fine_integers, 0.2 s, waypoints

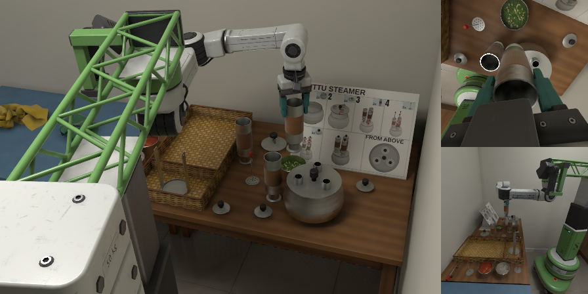R 641 -338 335, 0 0 -100, 29 -96 0, 59. Base. Camera -796 -369 1249, 79 15 -59, 13 -99 -8
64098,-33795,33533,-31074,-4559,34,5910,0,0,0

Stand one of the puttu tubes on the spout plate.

59646,-37308,34596,-31097,-4535,51,4915,-3,13,3
